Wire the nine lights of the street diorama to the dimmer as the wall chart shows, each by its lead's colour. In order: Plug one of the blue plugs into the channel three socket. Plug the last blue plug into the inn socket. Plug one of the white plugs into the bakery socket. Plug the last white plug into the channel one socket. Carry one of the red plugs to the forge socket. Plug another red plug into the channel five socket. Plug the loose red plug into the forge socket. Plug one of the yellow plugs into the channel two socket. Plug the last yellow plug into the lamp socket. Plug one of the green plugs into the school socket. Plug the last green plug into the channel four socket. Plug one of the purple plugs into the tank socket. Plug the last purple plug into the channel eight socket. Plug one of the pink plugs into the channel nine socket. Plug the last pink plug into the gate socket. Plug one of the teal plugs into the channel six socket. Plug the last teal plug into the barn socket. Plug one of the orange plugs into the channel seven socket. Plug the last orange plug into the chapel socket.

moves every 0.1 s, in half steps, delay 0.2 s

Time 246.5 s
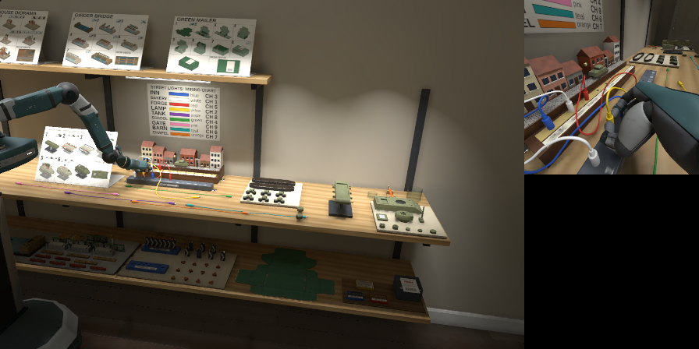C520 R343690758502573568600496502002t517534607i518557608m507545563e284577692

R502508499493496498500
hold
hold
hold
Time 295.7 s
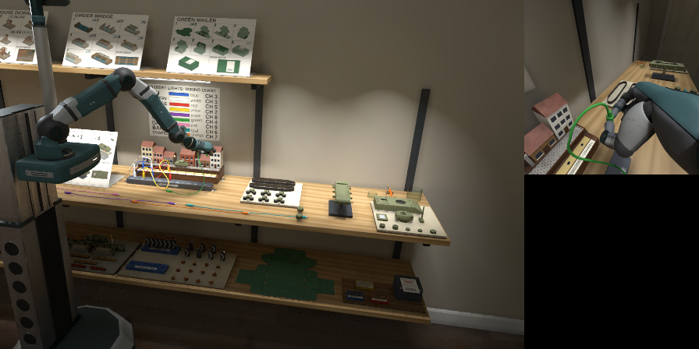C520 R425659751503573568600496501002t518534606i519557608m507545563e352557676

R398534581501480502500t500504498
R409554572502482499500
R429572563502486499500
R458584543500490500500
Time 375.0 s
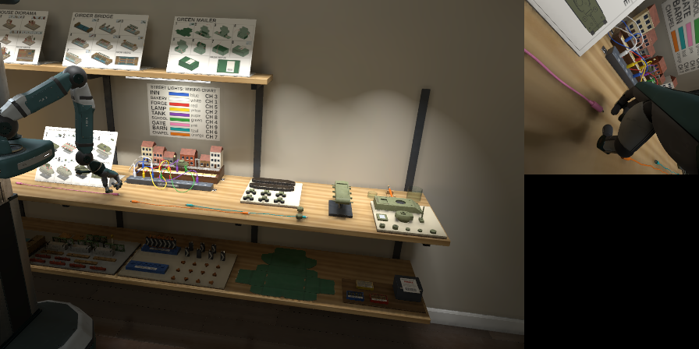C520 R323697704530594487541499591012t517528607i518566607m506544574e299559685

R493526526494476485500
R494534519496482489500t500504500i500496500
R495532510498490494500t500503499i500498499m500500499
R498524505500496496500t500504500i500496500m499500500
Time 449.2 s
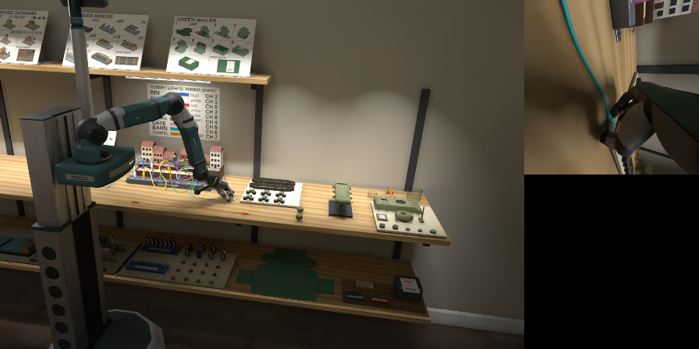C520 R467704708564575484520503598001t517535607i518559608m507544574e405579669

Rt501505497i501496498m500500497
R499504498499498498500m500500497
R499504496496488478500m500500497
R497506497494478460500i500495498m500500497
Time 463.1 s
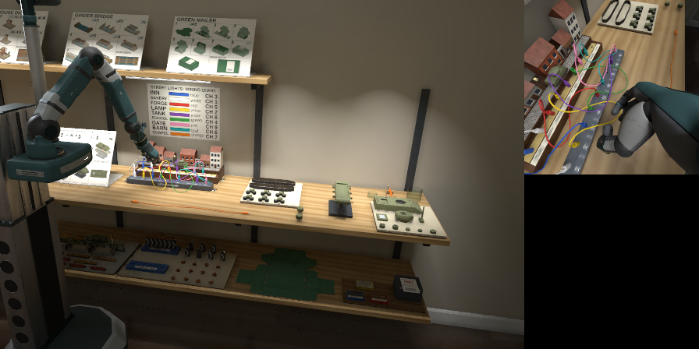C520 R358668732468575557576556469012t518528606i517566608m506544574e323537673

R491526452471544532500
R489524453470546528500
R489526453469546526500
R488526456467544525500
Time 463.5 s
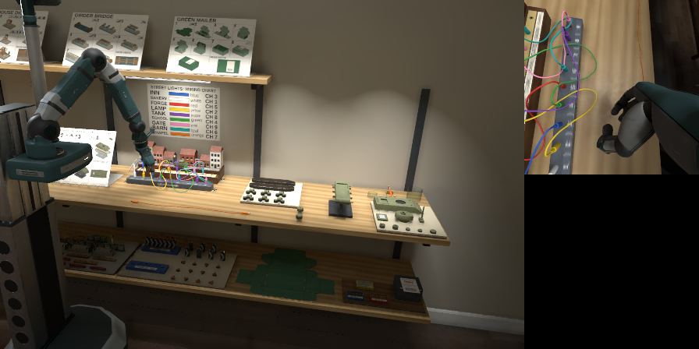C520 R356673723468578553551562440012t518528606i517566608m506544574e326540674

R486526456463544522500
R484528457461544521500
R483530459459542517500
R483530459459542515500
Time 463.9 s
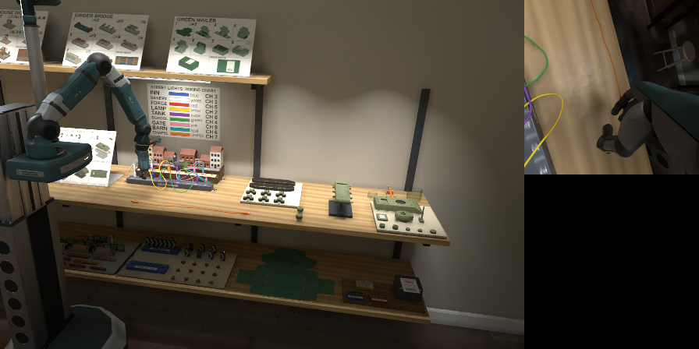C520 R353678713470585543516549414012t518528606i517566608m506544574e331546678

R483532459456540512500
R483534461457536510500
R484540468460530508500
R486544475468524506500
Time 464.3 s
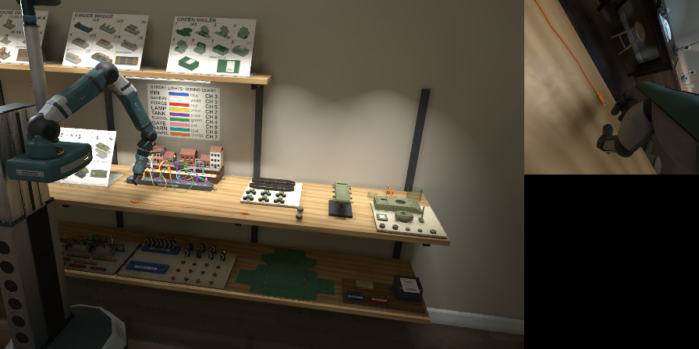C520 R350685704472593524483520403012t518528606i517566608m506544574e336556684

R493546486482512503500
R498544494494504500500
R499528498
hold
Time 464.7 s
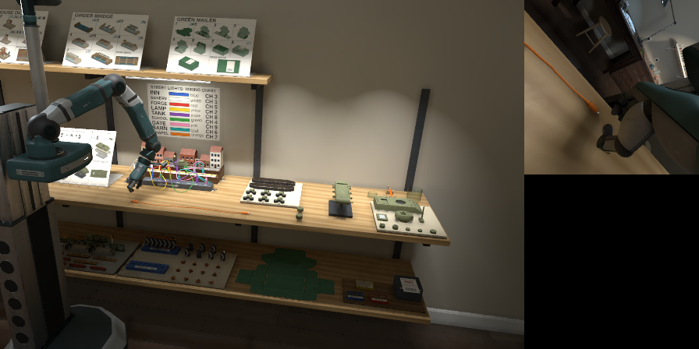C520 R348695699471595510469500405012t518528606i517566608m506544574e340568688

hold
hold
hold
hold
R502500499
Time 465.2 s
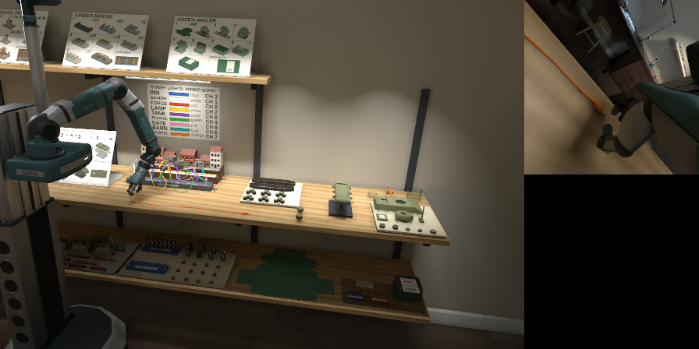C520 R348697699471595510469500405012t518528606i517566608m506544574e340569688

hold
hold
hold
R503506486501496508500
R508514471504492518500
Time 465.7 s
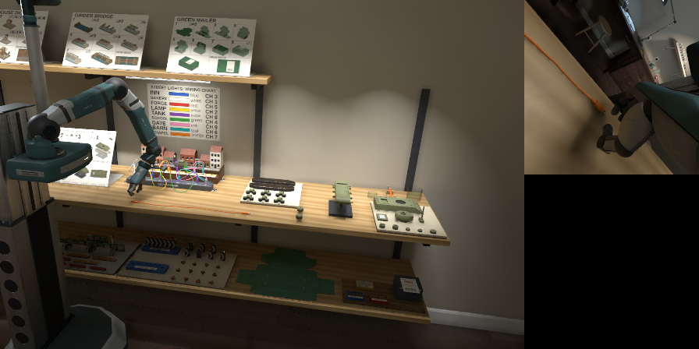C520 R348697699471595510469501405012t518528606i517566608m506544574e340569688

R512526464506492521500
R509534467507492519500t500504500i500496500
R504536482504494511500t500502499i500498499m500500499
R500530494502498506500t500504500i501496500m501500500
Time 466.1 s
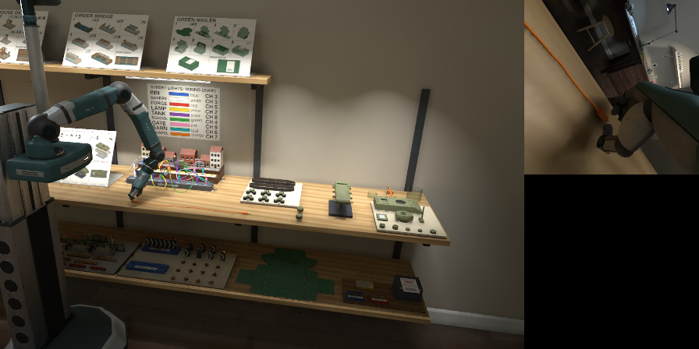C520 R349702692458590511475500403011t518528606i517566608m506544574e346575685

R500516500500496506500t500499500i500499500m501500500
R501504502502490512500t500501499i500497499m500500499
R502504499506486521500t500503499i500496499m500500497
R502504499505482526500i501495499
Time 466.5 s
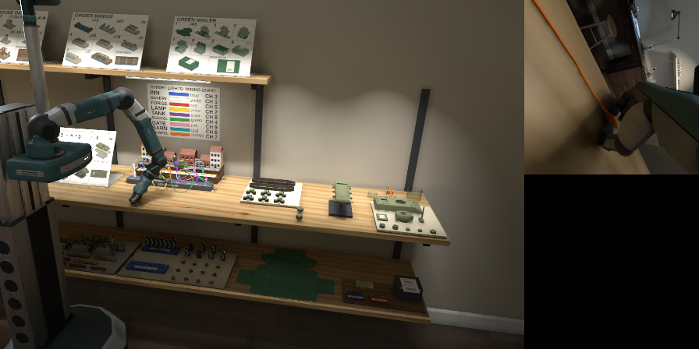C520 R349705691451587511479500402007t518531606i518563607m507543574e348580686

R503502501506482528500t501504499m500500497
R500502500509482529500t501503499i501497499m500500497
R500502500507484525500t500503500i500497500m500500497
R500502500505488519500t500503500m500500497
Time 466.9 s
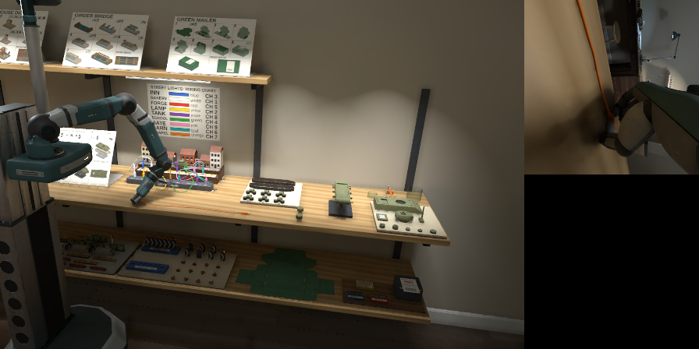C520 R349705691434575507491502400002t518534605i519559606m507543570e350586685

R500502500504494511500t500502500m500500497
Rm500500497
Rt500501500i500498500m500500497
Rm500501499
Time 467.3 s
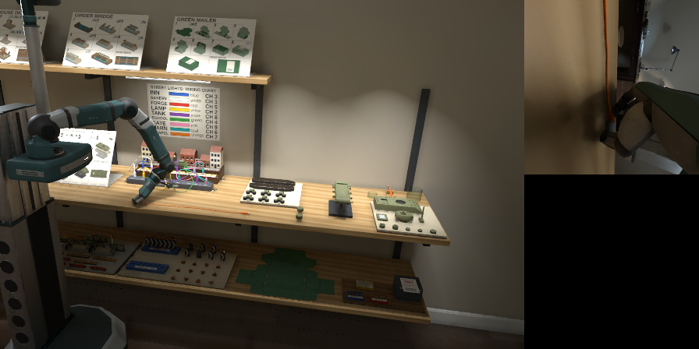C520 R349705691427569505496504400001t518535605i518559606m507544566e351589685

Rt500503499i500496499m500501499
R499504498501500502500i501496499m500501499
R499504498500496513500t501504498i501495499
R500504500499492522500m500500499
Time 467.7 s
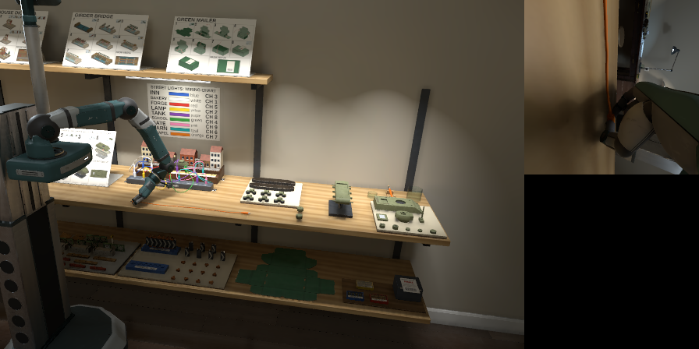C520 R349705691427568505497504400002t517535605i518558606m507545564e351589685

R500504500499494515500t501505498m500500499
R500504500500498506500t500505498
hold
hold
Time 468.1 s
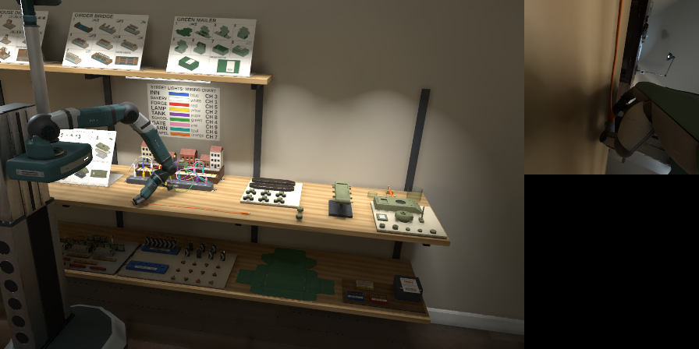C520 R348704691420561502500504400002t518535605i519558607m507545563e351595685

Rt501507497i501494497
R499500498t501512494i502489494m500500501
R499488498t502517491i503484491
R500472500502500499500
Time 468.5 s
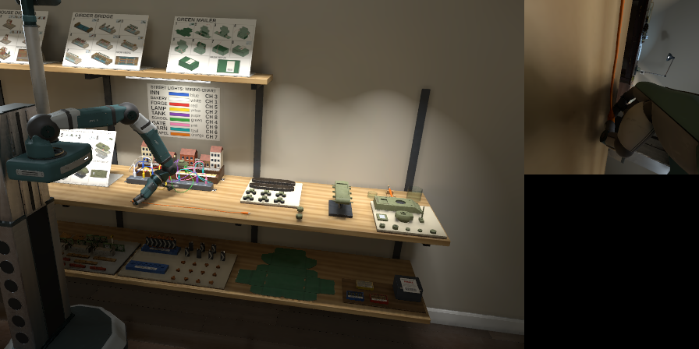C520 R348704691420560502500504400001t518535605i519558607m507545563e351594685

R503454503507498497500t501514493i502487493m500500499
R507444508516496492500t501510495i501491495m500501498
R513446517531492486500t501508496i500493496
R518454521544486479500t502509496i497491495
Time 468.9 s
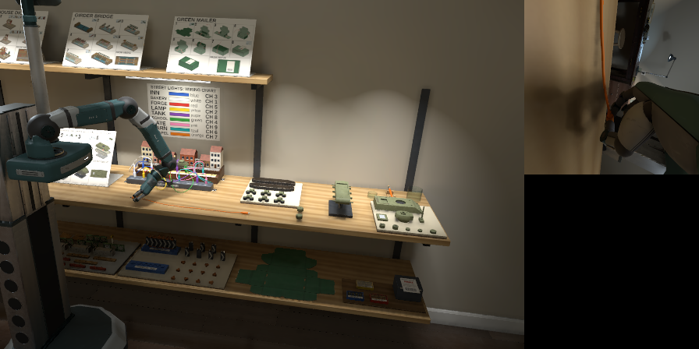C520 R350695692423564506502513401001t517536606i521558608m507545563e350584684

R522460524549482476500t502509496i500491495
R523464528549480471500t502510495
R524468530548478469500t502512493i502489493
R523470528548476467500t502513492i503488492
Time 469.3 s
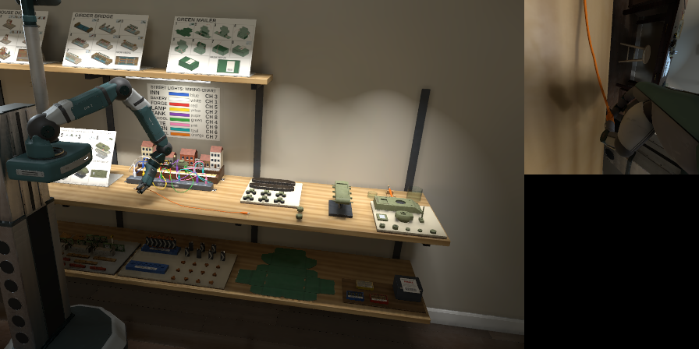C520 R355687698434572521521544413001t518535607i518558608m507546562e345562679

R523470528545474466500t502515491i503486491
R523472528544474464500t502517489i503485490
R521474528541472461500t502518489i502484490
R521474528540472459500
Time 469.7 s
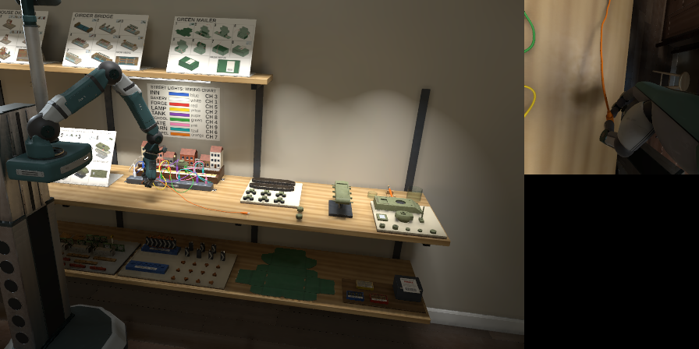C520 R360682704446578532546559434001t518535606i520558607m507546562e338547673

R524476530538472458500i502483489
R524476530535474457500
R526476531534474455500
R527476533532474454500
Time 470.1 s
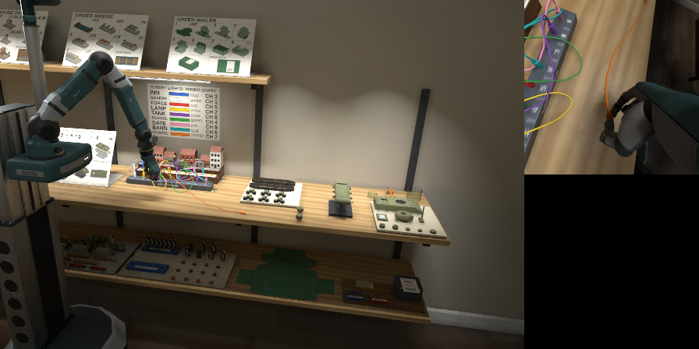C520 R365677711462581545575555463001t518535606i520558608m507546562e333540668

R530476536531474450500
R534476539530476448500
R543476546528478449500
R552478553526482450500
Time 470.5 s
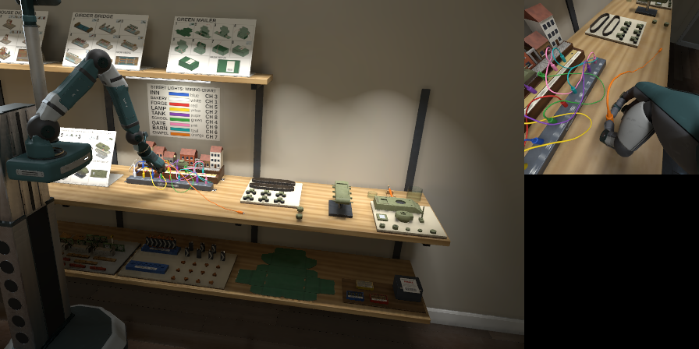C520 R373671719482580557595529490001t518535606i520558608m507546562e332539669

R571480563520486456500
R589486572513492467500
R600496574508498482500
R601512571504502494500
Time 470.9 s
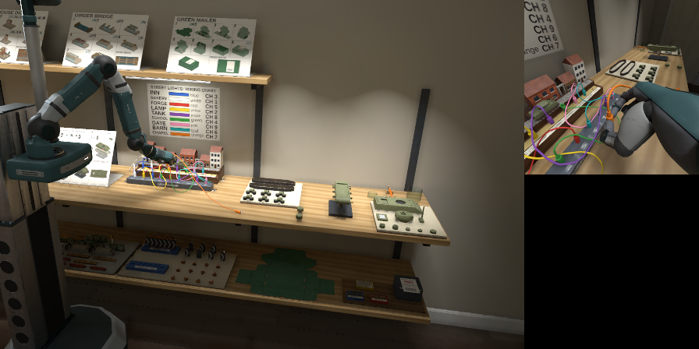C520 R388666732499574567600499503001t518535606i520558608m507546562e337547673

R578546561
R550578548
R525588531500500500500
R511582517500500500500
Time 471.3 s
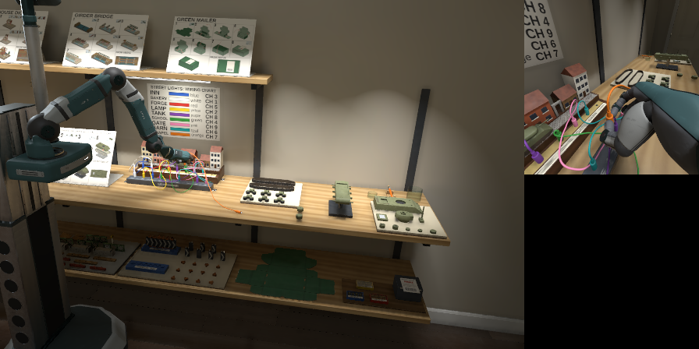C520 R404675746501573568600496503001t518535606i520558608m507546562e345562679

R502566506
R500548500
R501526497t502517490i502485491
R501510497500500500500t501513493i501488494
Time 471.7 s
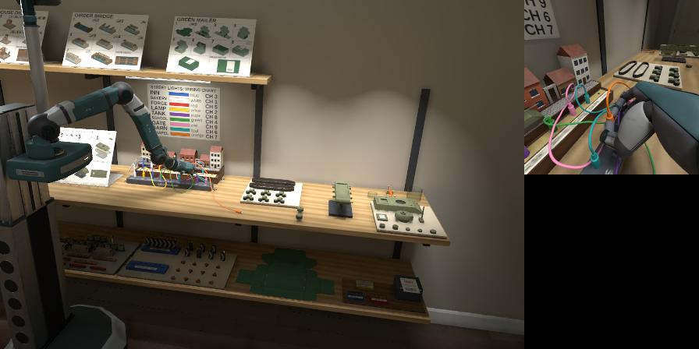C520 R405688749501573568600496503001t518535606i520558608m507546562e348574683

hold
R499502498t501515491i502487492
Rt501517490i503485491
Rt502517490
